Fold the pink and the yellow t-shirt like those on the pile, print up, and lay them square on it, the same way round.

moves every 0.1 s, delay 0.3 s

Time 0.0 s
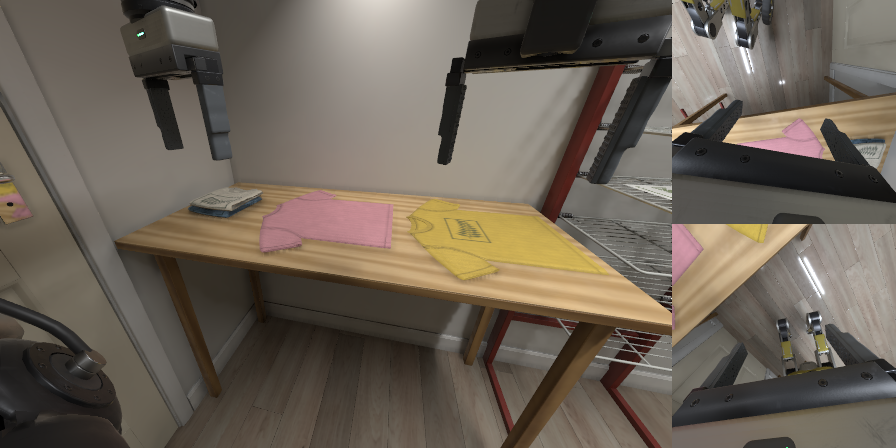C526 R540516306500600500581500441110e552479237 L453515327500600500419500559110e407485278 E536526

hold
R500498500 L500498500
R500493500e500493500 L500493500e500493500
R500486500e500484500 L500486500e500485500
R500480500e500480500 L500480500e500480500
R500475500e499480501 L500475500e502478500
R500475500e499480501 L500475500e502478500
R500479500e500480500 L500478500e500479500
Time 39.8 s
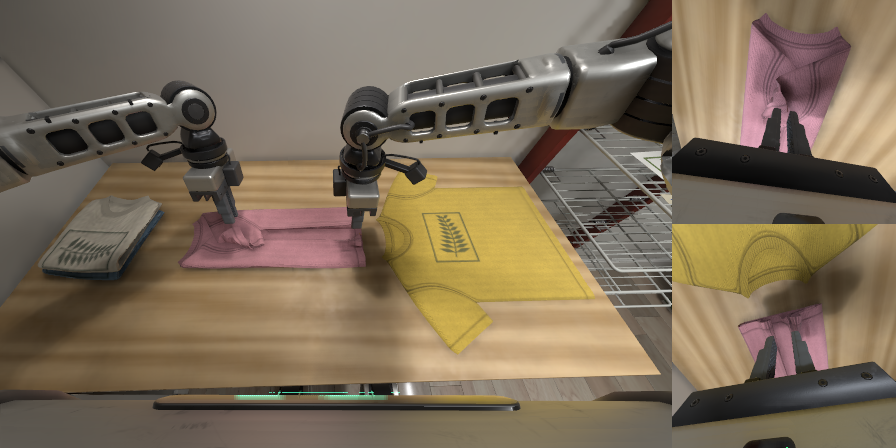C555 R509599321500600500501500400022e576525303 L444602325500597475499525597010e393541288 E500554

L499516499
hold
L500500500
hold
L500500499
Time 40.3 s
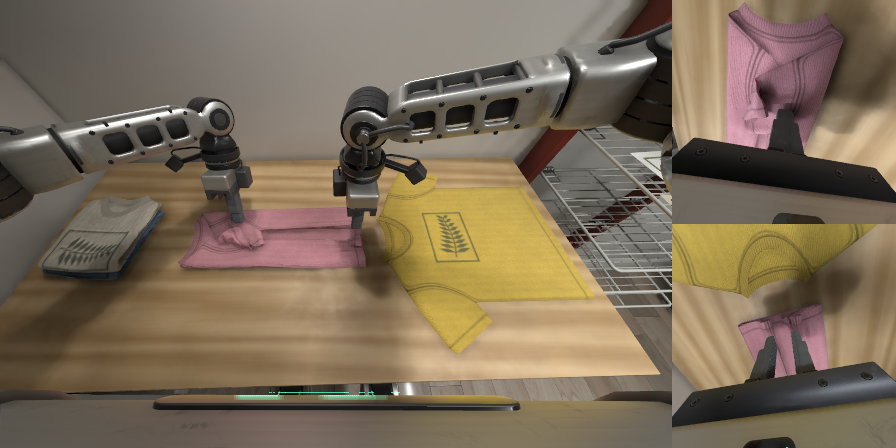C555 R509599321500600500501500400022e576525303 L444611329500594465499535594000e400545292 E500554

L500501495
L500501491
L500501488
L501501488
L500501488
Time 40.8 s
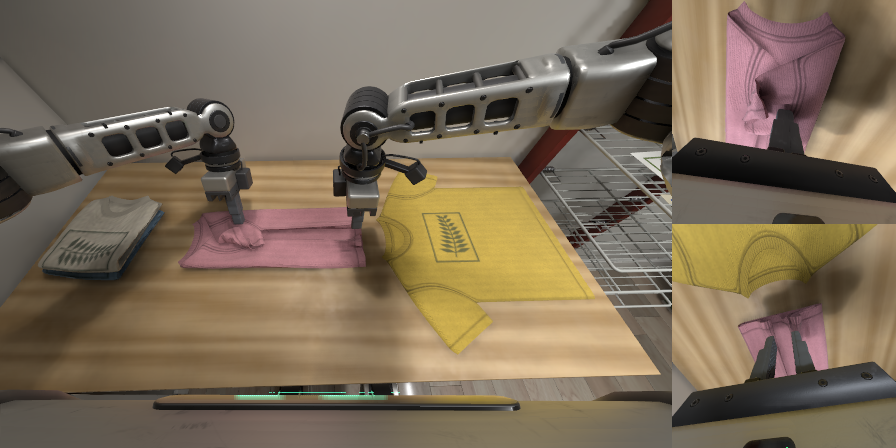C555 R509599321500600500501500400022e576525303 L444612328500594466499534594000e400545292 E500554

L500501488
L500501488503500500500
L500501489506500500500
L499502489507500500500
L499502488507500500500
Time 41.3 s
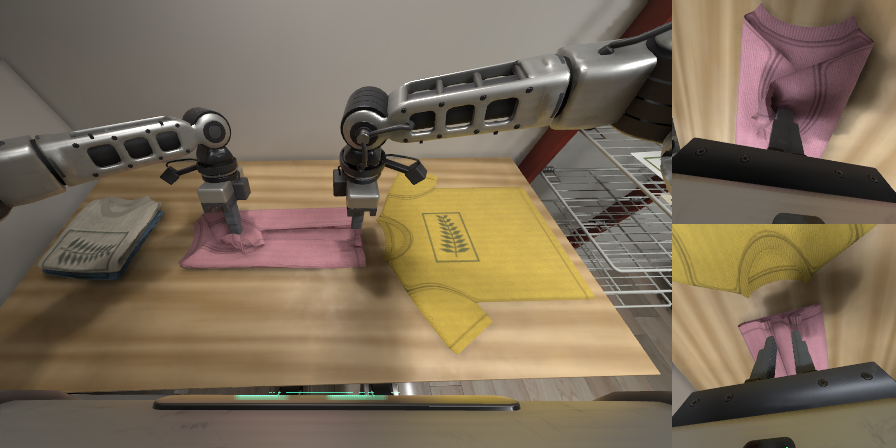C555 R509599321500600500501500400022e576525303 L444612322500594466499534594000e396545289 E500554

L499502488507500500500
L500501489507500500500
L500501490507500500500
L500502491506500500500
L500502491506500500500
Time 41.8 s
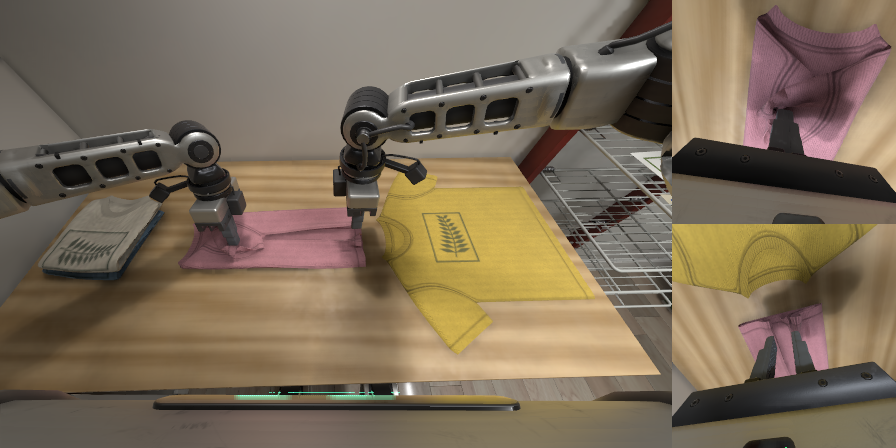C555 R509599321500600500501500400022e576525303 L443613316500598479499521598000e389545282 E500554

L499501490505500500500
L499501490505500500500e493496492
L499501491506500500500
L500501492506500500500
L500501491505500500500
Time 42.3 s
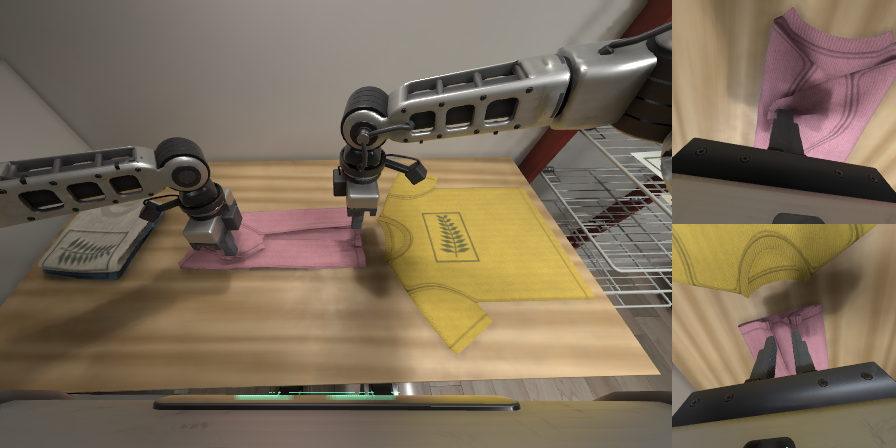C555 R509599321500600500501500400022e576525303 L443614310500600490499510600000e384544277 E500554

L500496493503500500500
L500491494
L500489495
L500489495
L500489495
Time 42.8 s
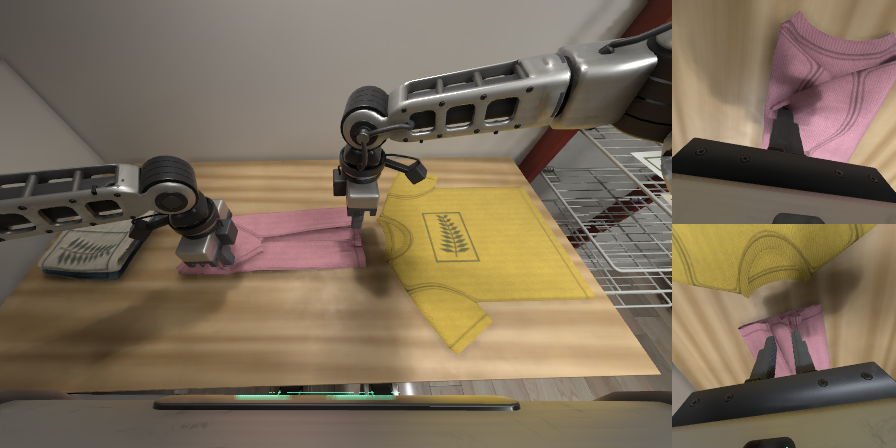C555 R509599321500600500501500400022e576525303 L443613306500600500499500600000e381543272 E500554

L500489496
L500493497
hold
L500500500
hold
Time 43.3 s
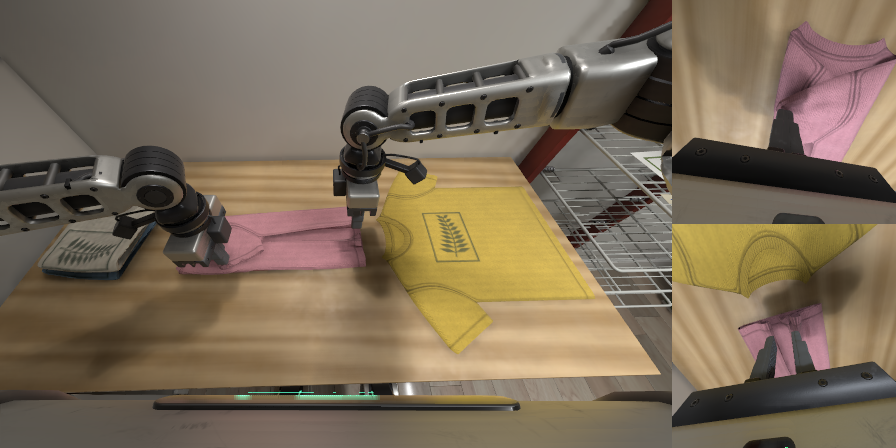C555 R509599321500600500501500400022e576525303 L443607303500600500499500600000e379540271 E500554

hold
hold
hold
L500499500
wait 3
R500499497500495500512 L505496506500505500534
R500499494500489500500 L509492511500509500500
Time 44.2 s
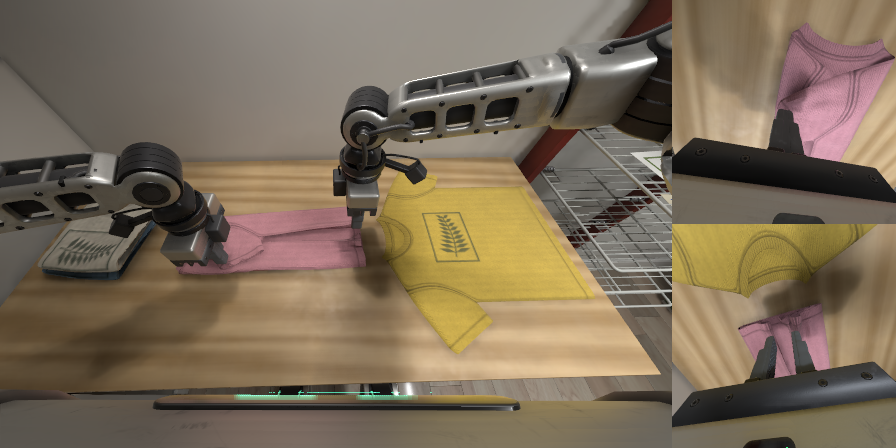C555 R509599321500600500501500400022e576525303 L443606303500600500499500600000e379540271 E500554

R501500494500486500500 L511491513500511500500
R501500494500486500500 L510491513500512500500
R501500493500486500500 L510491513500512500500
R501499493500486500500 L510491513500511500500
R501499493500487500500 L510491512500511500500
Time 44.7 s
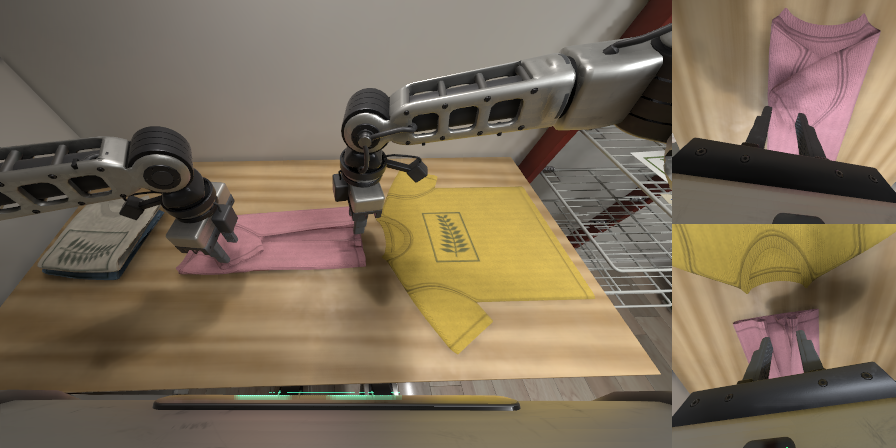C555 R509599319500600500515500401034e576525303 L446604306500600500510500599034e382540275 E500554

R501499493500487500500 L510491512500511500500
R501500493500486500500 L510491513500511500500
R501500494500486500500 L511492513500512500500
R501501495500486500500 L514495512500513501500e514496515
R501501495500486501500 L518498512500514501500e517496517
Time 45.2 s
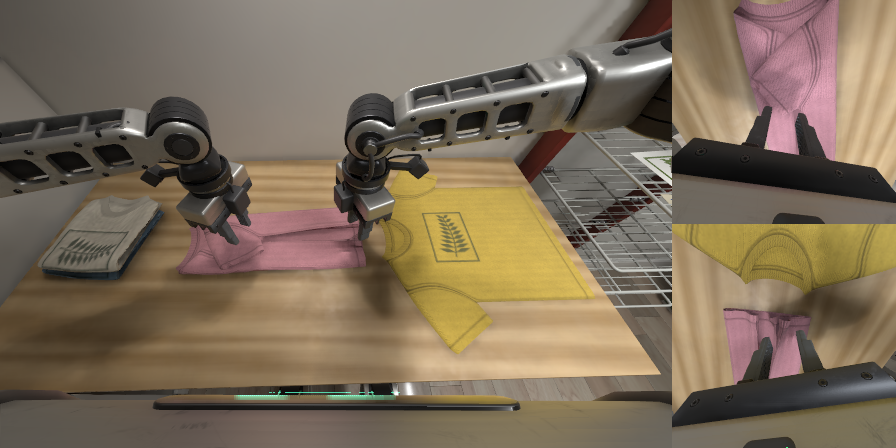C555 R509599315500600500543500410034e578524302 L452598314500600500534500594034e387539282 E500554

R501502495500486501500 L519500511500514501500
R501502496500486501500 L519500511500514501500
R500502496500485501500 L519500512500514501500
R501502496500485501500 L519500512500515501500
R501502495501486502500 L519500512500515501500
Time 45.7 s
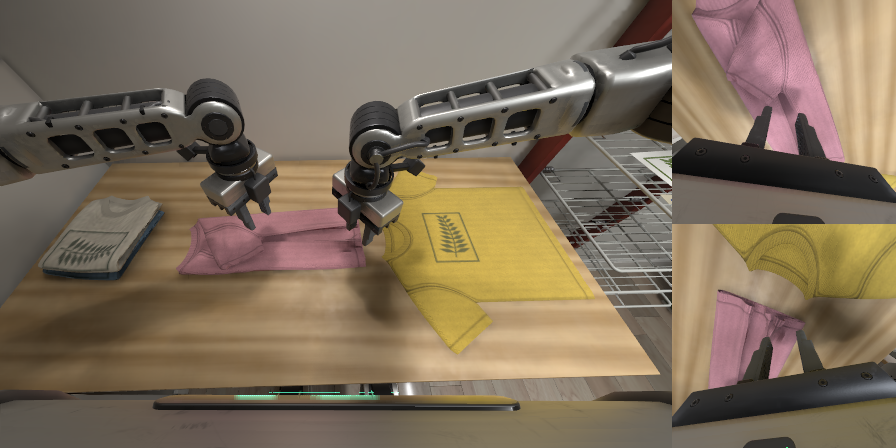C555 R510599312499600501563501423034e579525302 L460596320499600499554501584034e395537290 E500554

R501502495501486502500 L519500512499514501500
R501502496500486501500 L519500511499514501500
R501502496500486501500e502498499 L519500511500515501500
R501502495500485501500 L519500512500515501500
R501502495501485501500 L519500512500514501500
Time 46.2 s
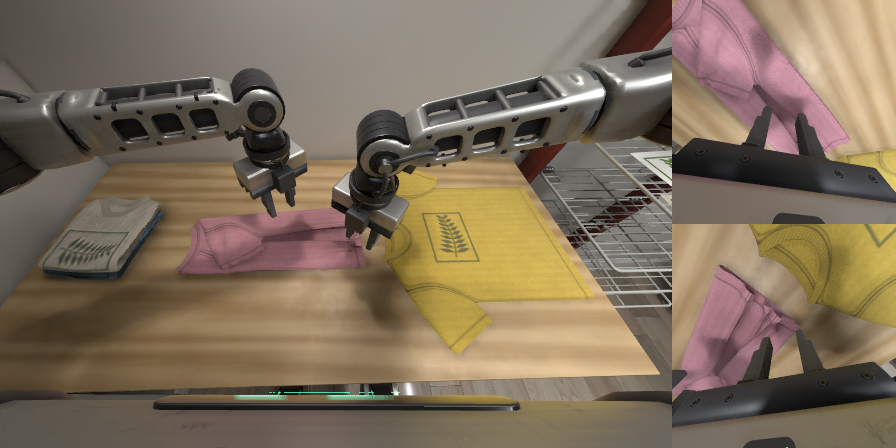C555 R510600309496600501584504446034e581525301 L472596327496600499577504564034e407538298 E500554

R501502496501486501500 L519500512500514501500
R501503496500486501500 L520501511500514501500
R500506498500487502500 L527508509499515502500
R500509499501488502500 L534516508499515502500e538502508
R500511500501489502500 L538519506499515502500e543506506
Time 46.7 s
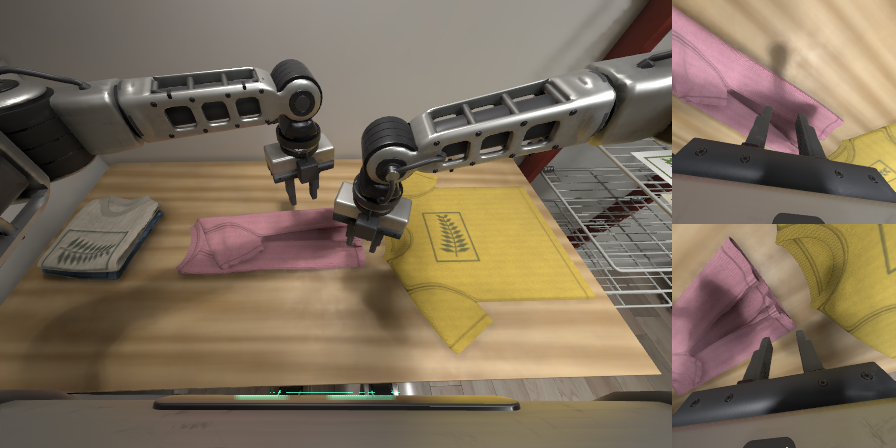C555 R511601307494600501595506471034e583525300 L482596333494600499592506540034e419537303 E500554

R500511500501489503500 L538518506499515502500e545508503
R500512500501489503500 L537519506499515502500
R501512500501490502500 L535519506499514502500
R500515501501494501500 L522519503500508501500
R500517500 L507518501
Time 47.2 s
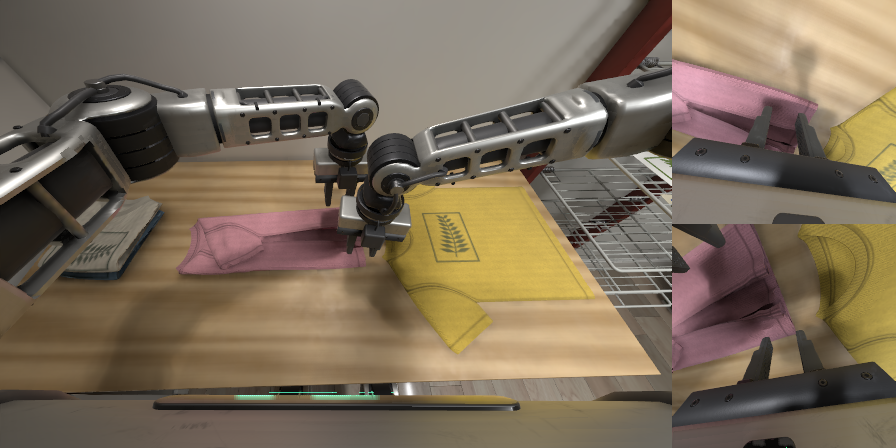C555 R511606307490599500599510491034e584528300 L500604337490599499598510514034e441540307 E500554

R499511500 L499512501
R500504500500500500500 L499504500500500499500
hold
hold
L500500500
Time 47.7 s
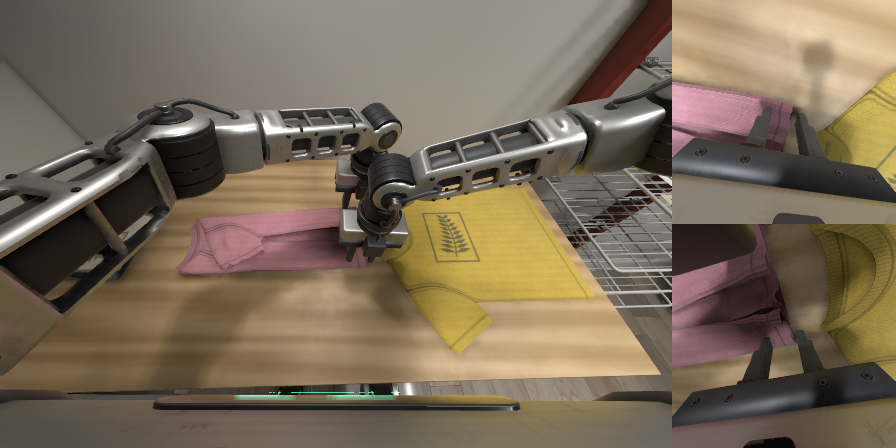C555 R511614307488599500599512501034e584533299 L509613338488599500599512501034e454545305 E500554

hold
R500499500
R499498500
hold
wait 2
R500503500 L500503500
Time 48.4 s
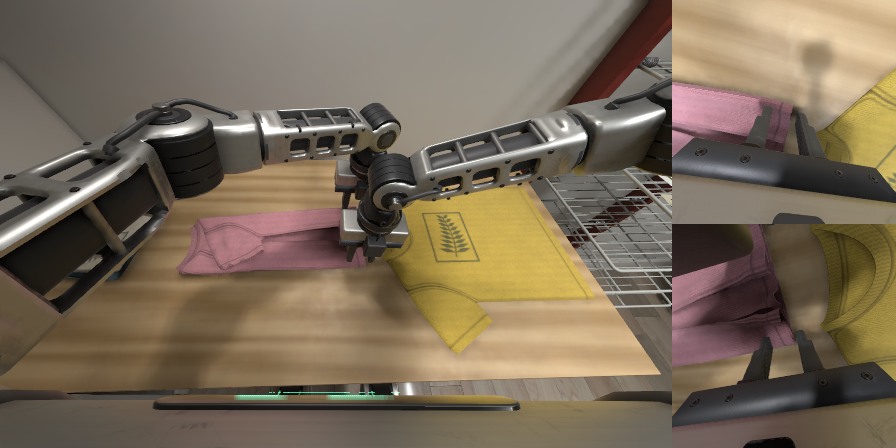C555 R511613307488599500599512501034e584532299 L509613338488599500599512501034e453545305 E500554

R500506500 L499505500
R500507500 L499506500
R499506500 L498506501
L499504500
hold
hold
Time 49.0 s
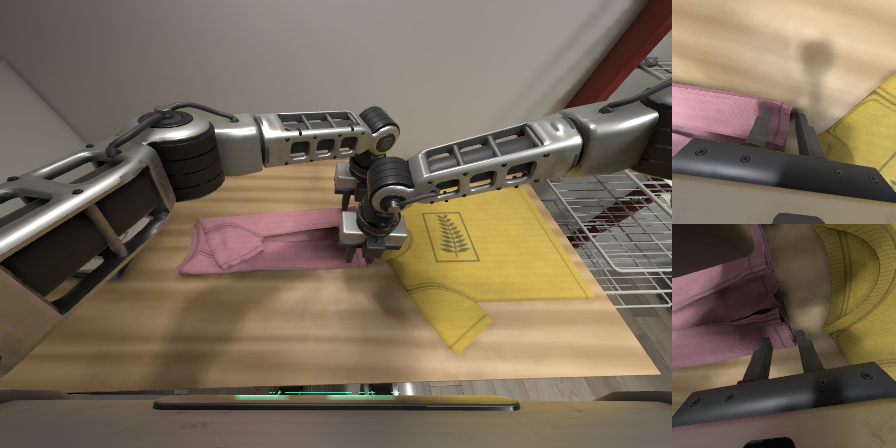C555 R511615307488599500599512501034e584534300 L509615338488599500599512501034e453546304 E500554

R498501500500500502497 L498501500500500502497
R497501500500500503500 L497501500500500503500
R496502500500500503497 L495501500500500503500
R494502500500500503500 L494501500500500503497
R494502500499500504497 L494502500499500504500
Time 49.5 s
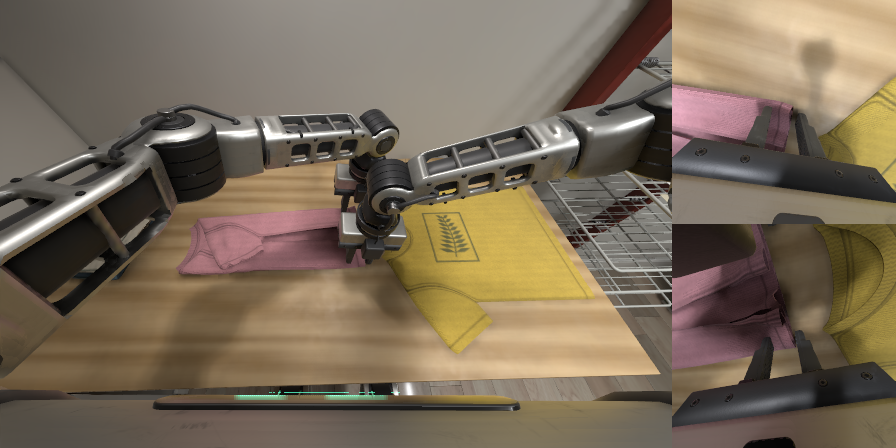C555 R510616307487599500599513501032e584534300 L508616338487599500599513501031e453546305 E500554

R494502500499500504500 L495502500499500504497
R495502500500500503497 L495502500500500503500
L496502500500500502497
R498502500500500502497
L498502501500500501497
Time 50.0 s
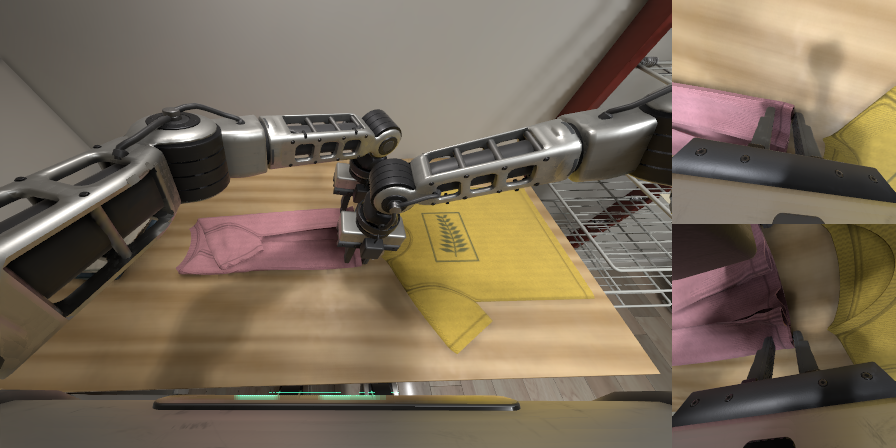C554 R508616307482598500598518501025e584535299 L507616338482598500598518501026e455546304 E500554

R499502500500500501497
L498502501500500500497
R499502500500500500497
L499501500500500501497
R500502500500500500497
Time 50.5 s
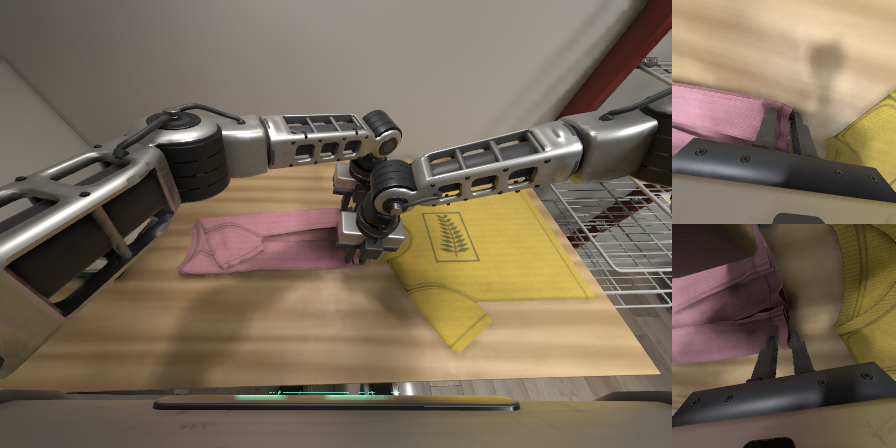C554 R508616307481598500598519501020e585535299 L506616338481598500598519501018e455546304 E500554

L500501500500500500497
R500501500500500500497
L501501500500500500497
R500501500500500500497
L501501500500500500497
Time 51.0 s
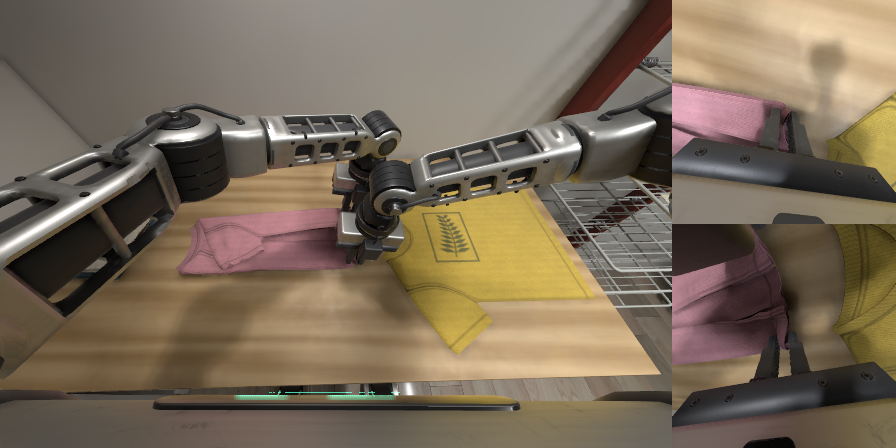C555 R508616307481598500598519501015e585535299 L506616338481598500598519501013e455546304 E500554

R501501501500500500497
hold
hold
L500501500500500499497
R500501500500500500497
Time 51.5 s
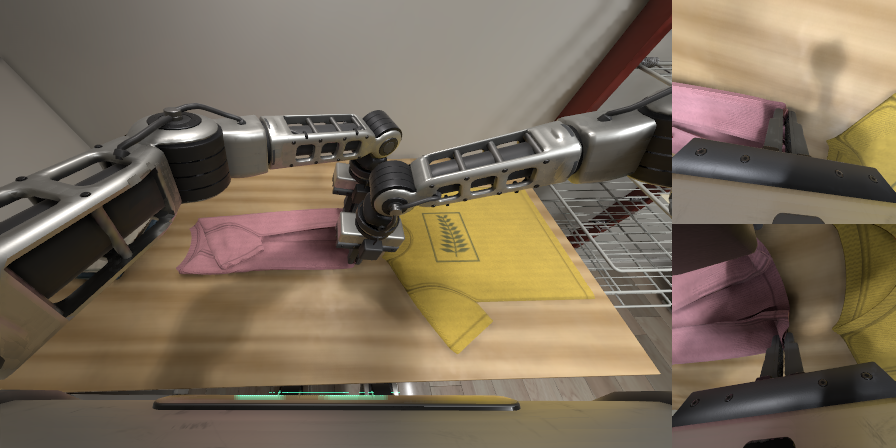C554 R508616307481598500598519501005e585535299 L506616338480598500598520501006e455546304 E500554

R499501500 L499501500
hold
R499501500500500500504
L500501501500500500504
R500501500
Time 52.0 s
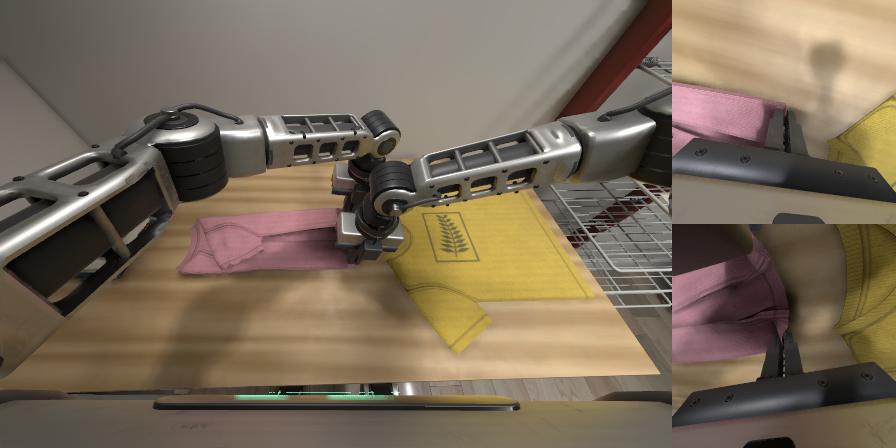C555 R507616307481598500598519501004e585535299 L506616338481598500598519501004e454546304 E500554

hold
hold
R501491500499500498500 L502491500500500498500
R503481500500500496500 L505482500500500496500
R507478500501500495500 L508478500500500495500
R511480500502500495500e504481500 L511480499500500496500
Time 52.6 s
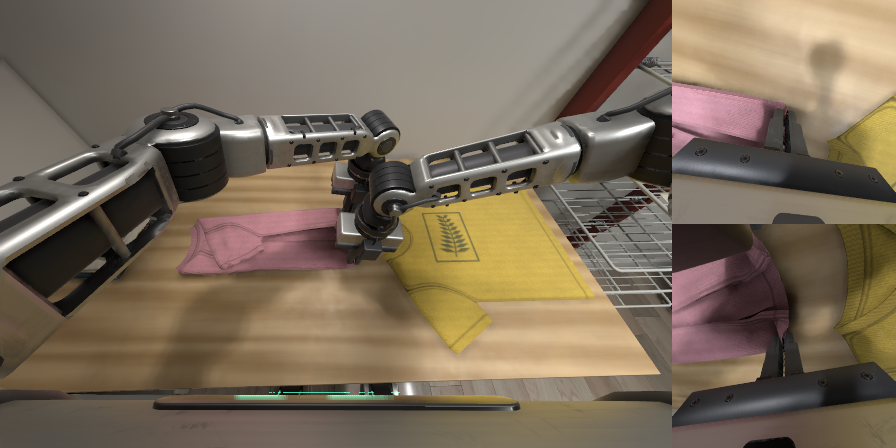C555 R507615307481598500598519501004e585536299 L506615338481598499598519501005e455546304 E500554

R513481500502500496500 L513481500500500496500
R512482499502500496500 L514481499500500496500e505488502
R512482499502500496500 L513481499500500496500
R513481500502501496500 L513481499500500496500
R515481500502501496500 L514482500500500496500
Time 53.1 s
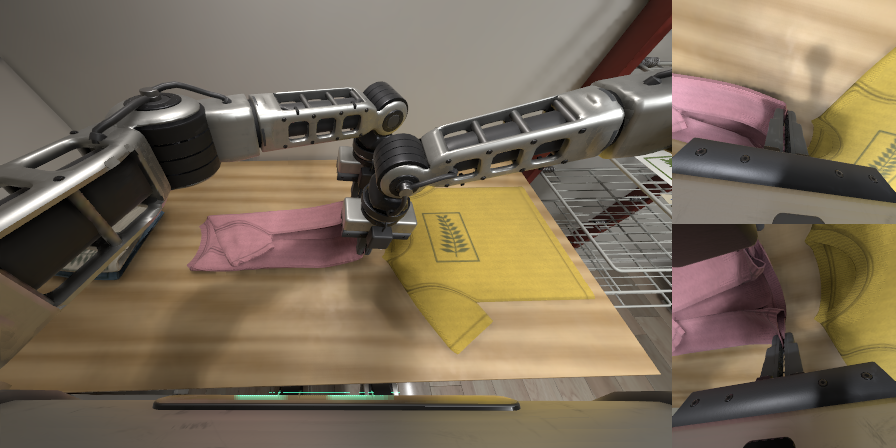C555 R512604306489599503599511502004e586527299 L511604338489599499599511501005e453541305 E500554

R516482499502500495500 L516482500500500496500
R517483500502500495500 L517482499500500495500
R517482500502500495500 L517482500501500495500
R517482500503500495500 L517482500501500495500
R517483499503501495500 L517483499500500496500
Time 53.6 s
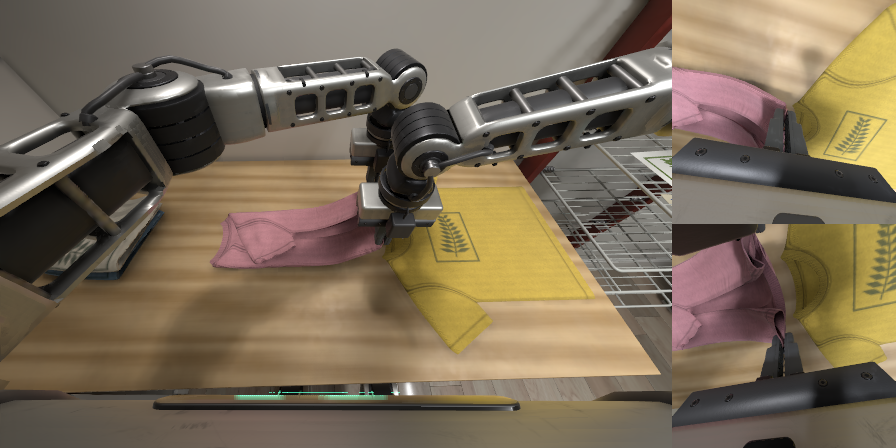C555 R520594306497600507600503502004e590520296 L519594337497600499600503501004e456536306 E500554

R517485499503501496500 L517485499500500496500
R517487499503500496500 L517486500500500495500
R517488499503500495500 L517487500500500495500
R515488500503501495500 L516489500500500495500
R509493500 L510494499
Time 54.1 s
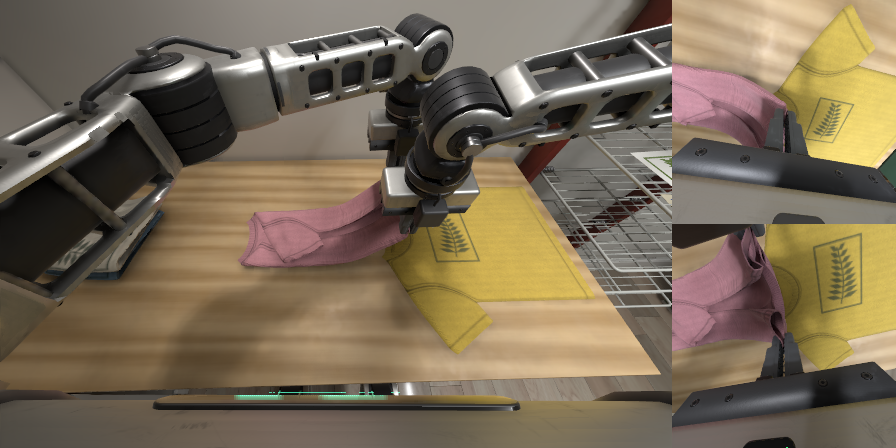C555 R529585306504599512600496500004e596513291 L527585337504600500600496501004e460533305 E500554

Re501495498 L503498500
hold
R500500500
hold
hold
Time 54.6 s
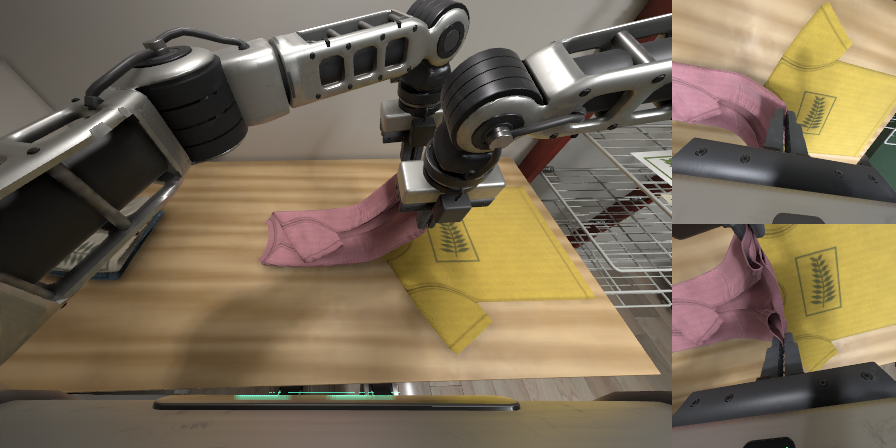C555 R535581305510598516599490500004e599510288 L534581337511599500599489501004e464531304 E500554

R488497500501500500500 L489497500500500499500
R477494500501500501500 L479494500500500498500
R472492500501500502500 L474492501e470498506
R473493501501500502500 L475493501500500498500e471497505
R475495500 L476495500500500498500e469498503
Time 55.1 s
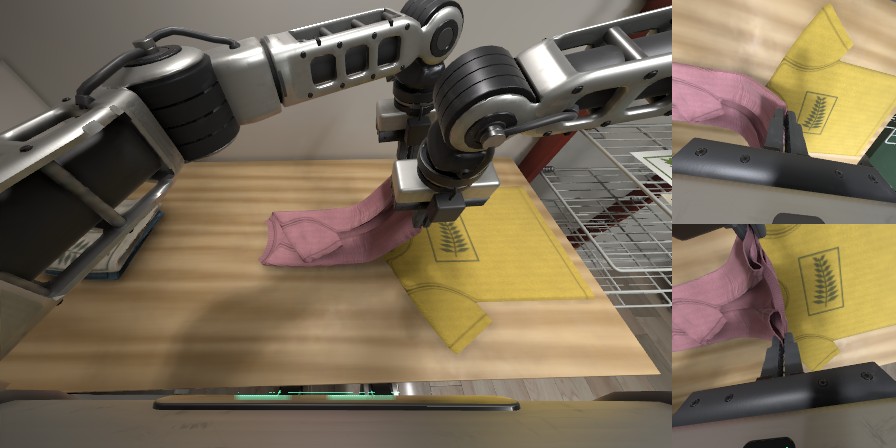C555 R531580306510598516600490500004e597509289 L530580337511599500599489501004e461531305 E500554

R475498500 L475498500500500498500
R475499500500500499500 L475499500500500498500
R476499499 L476499499499500498500
R475499499 L476499499499500498500
R475500500500500499500 L476500499500500498500
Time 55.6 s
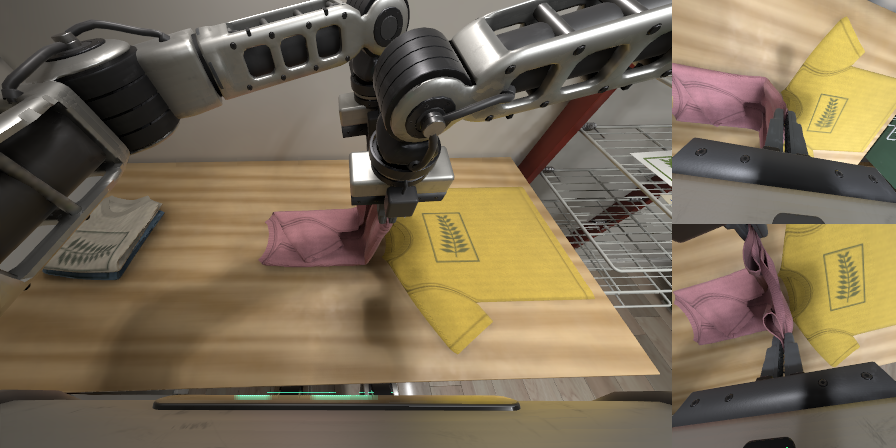C555 R517577306508598517600492499004e585507296 L517577337515599501599485501004e445531307 E500554

R476503500500500498500 L476503500500500497500
R476507499501500498500 L476507500500500496500
R476509499501500498500 L476509499500500496500
R476509500500500498500 L475509499500500497500
R476508500e470502502 L475508500500500496500
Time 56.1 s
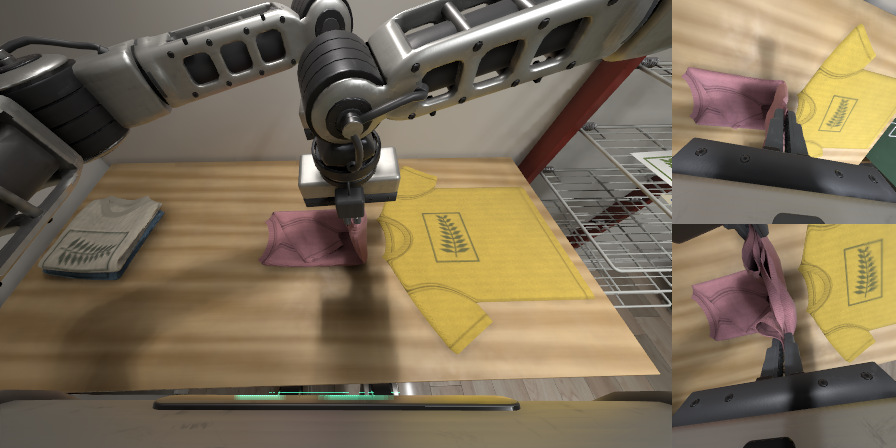C555 R504578306511598517599489499004e569507301 L503578337520598500598480501004e430533306 E500554

R476509500500501498500e470502501 L476509500500500496500
R478512500 L478512500500500496500
R480515499500500498500 L480516499499500496500
R481517500500500498500 L482517499500500496500e481507489
R481517500500500498500 L482517500500500496500
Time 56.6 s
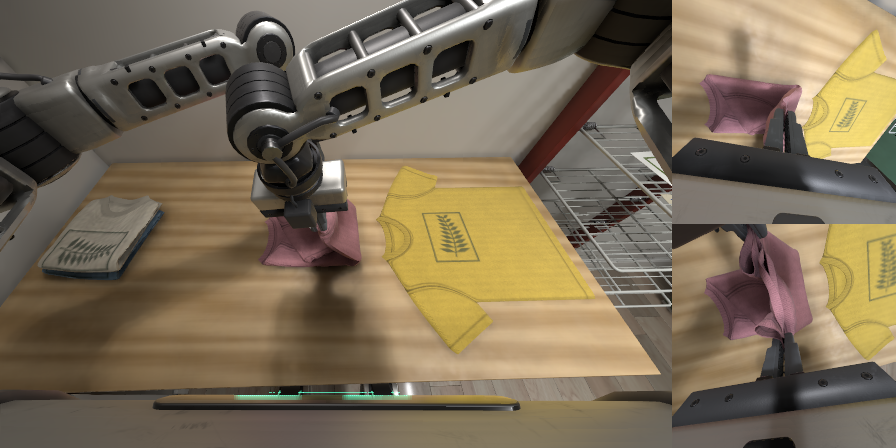C555 R491582306514597517599486499004e552508304 L491582337527596501596473501004e414538301 E500554

R481516499501500498500 L481517500500500496500
R482517499 L481517500500500496500
R486516500500501498500 L485516500500500496500
R489516500500501498500 L489516500500500496500
R490516500500500498500 L491516500500500496500
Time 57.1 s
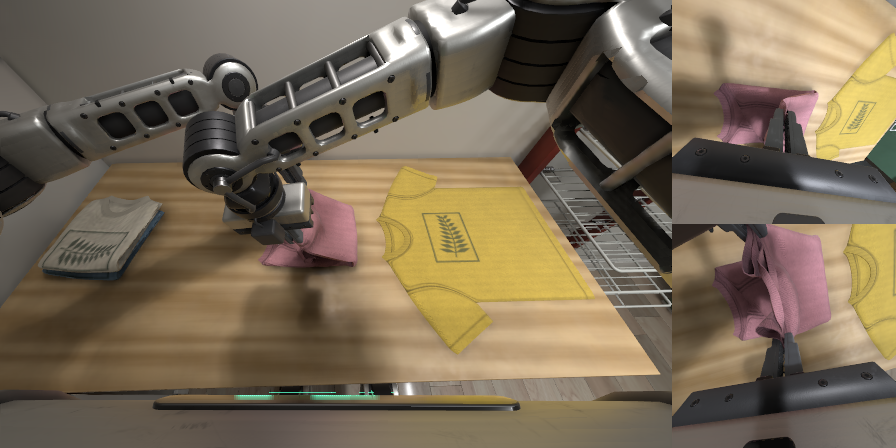C555 R481592305518597517598482498004e538515304 L481592337534594500594466501004e403543295 E500554

R490516500500500498500 L490516500500500496500
R491515500500500498500 L490516500500500496500
R491516500500500498500 L490516500500499496500
R491518500500500498500e487520496 L491518499500499495500
R492519499501501498500e489525496 L492519499501500495500e495507493
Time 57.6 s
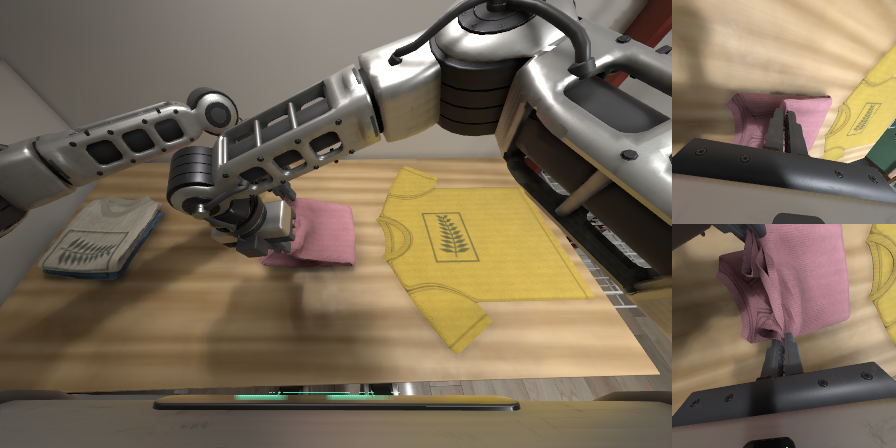C555 R474601305522596517597478497004e529522302 L474600337541591500591459501004e397548289 E500554

R495513499501501498500 L496513500e497505495
R499504500500500499500 L498504500500500499500
L500500500
hold
hold
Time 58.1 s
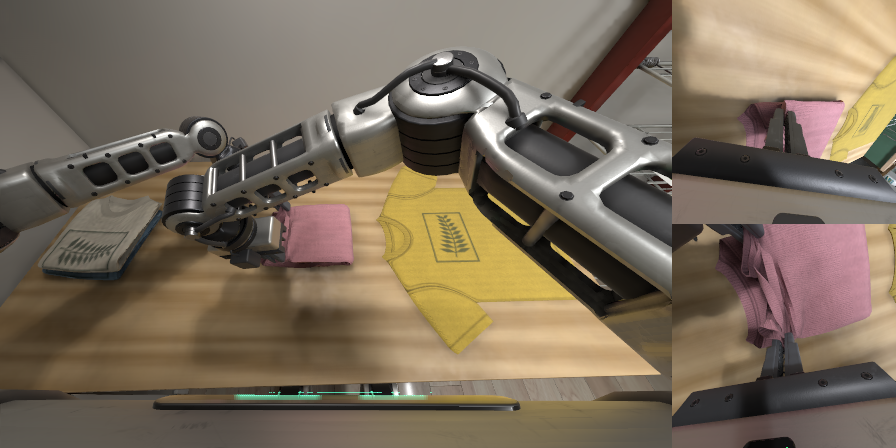C555 R470610305527595517596474496004e522531299 L470609337548588501588452501004e394552284 E500554

hold
R500500500
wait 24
R499500500500500500520 L500500500500500500520
Re501506500 L499500500500500501500
R496501500500500503500e506510502 L496501500500500505500
R493502500500499505500e506509502 L493502500500500509500
R491501500500499507500e505506502 L491502500500500513500
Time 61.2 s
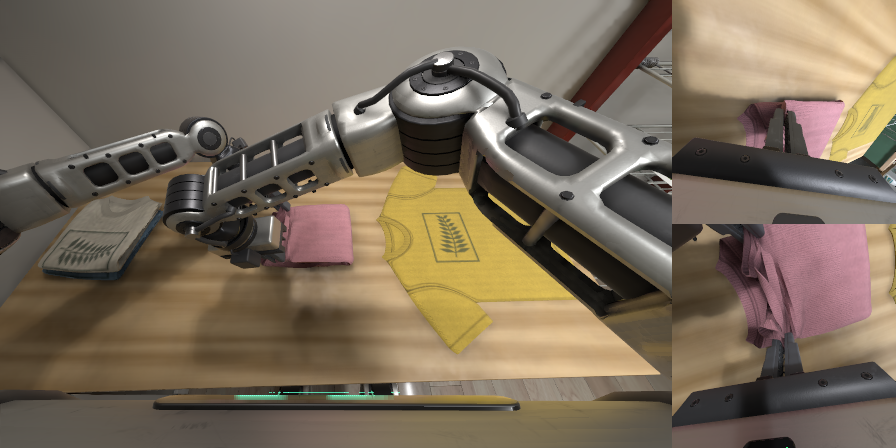C555 R470609305526595517596474497010e522531300 L470609337548588501588452501010e394553284 E500554

R489501500500499508500 L489500500500500515500
R489502500500498508500 L489501499499500515500
R489502500500498508500 L489502500499500514500
R489501500500499507500 L489501500500500513500
R489500499500499506500 L488500500500500513500
